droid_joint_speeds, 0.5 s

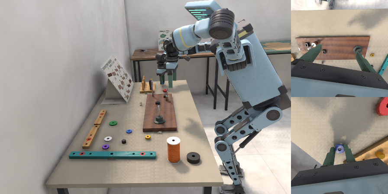R joints 113 29 -88 80 -97 87 -117, 591 -165 29, -1 0 -100, 20 98 -1, 30. L joints 16 133 16 123 124 -66 37, 409 335 209, 0 0 -100, 1 100 0, 110. Torso joints 341. Base. Camera 187 1501 617, 29 -88 -38, -95 -29 -7

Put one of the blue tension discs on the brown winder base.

[0.17, -0.08, 0.11, 0.50, 0.14, 0.24, 0.57, 1.00, 0.00, 0.00, 0.00, 0.00, 0.00, 0.00, 0.00, 0.00, 0.000, 0.000, 0.000, 0.000]
